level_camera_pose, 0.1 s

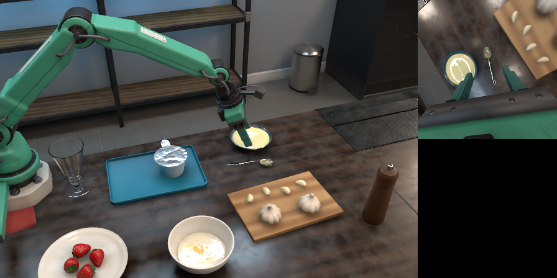R 103 686 932, 38 92 6, 0 7 -100, 66. Camera 803, 0 60 80, 100 1 0
R526672483538592506500507400066

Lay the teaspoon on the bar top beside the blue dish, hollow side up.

done
